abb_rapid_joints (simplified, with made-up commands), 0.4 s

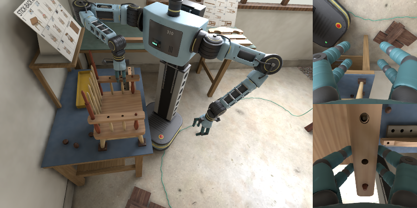R joints 96 55 -103 139 -94 82 41, 310 -147 959, 0 0 -100, -72 -69 0, 35, tips 19 -26 131, 19 26 131, -19 26 131, -19 -26 131. L joints 86 110 -146 124 -127 32 73, 198 381 744, 15 -15 -98, 71 71 0, 50, tips 19 33 131, 19 -33 131, -19 -33 131, -19 33 131. Torso joints 725. Base. Camera 807 381 1595, -56 -30 -77, -56 82 9
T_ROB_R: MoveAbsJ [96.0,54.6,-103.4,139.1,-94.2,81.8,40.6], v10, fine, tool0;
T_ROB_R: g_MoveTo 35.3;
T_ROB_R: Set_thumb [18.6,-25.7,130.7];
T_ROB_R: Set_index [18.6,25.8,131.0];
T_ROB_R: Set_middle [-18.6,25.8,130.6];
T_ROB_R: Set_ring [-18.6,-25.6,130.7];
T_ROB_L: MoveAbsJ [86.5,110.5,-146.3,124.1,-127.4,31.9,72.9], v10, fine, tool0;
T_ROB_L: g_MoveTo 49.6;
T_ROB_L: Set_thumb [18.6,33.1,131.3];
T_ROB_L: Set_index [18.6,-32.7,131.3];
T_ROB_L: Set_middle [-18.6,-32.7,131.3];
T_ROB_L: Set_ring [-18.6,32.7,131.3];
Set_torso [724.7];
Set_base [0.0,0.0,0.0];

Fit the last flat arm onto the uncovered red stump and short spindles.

T_ROB_R: MoveAbsJ [95.5,54.3,-103.8,138.9,-94.9,81.5,40.8], v10, fine, tool0;
T_ROB_R: g_MoveTo 21.2;
T_ROB_R: Set_thumb [18.6,-19.7,129.7];
T_ROB_R: Set_index [18.6,15.8,129.0];
T_ROB_R: Set_middle [-18.6,15.8,128.6];
T_ROB_R: Set_ring [-18.6,-16.7,128.7];
T_ROB_L: MoveAbsJ [86.5,110.4,-146.3,124.1,-127.4,31.9,72.9], v10, fine, tool0;
T_ROB_L: g_MoveTo 49.5;
T_ROB_L: Set_thumb [18.6,33.3,131.4];
T_ROB_L: Set_index [18.6,-32.9,131.3];
T_ROB_L: Set_middle [-18.6,-32.9,131.3];
T_ROB_L: Set_ring [-18.6,32.9,131.3];
Set_base [0.1,0.1,0.0];
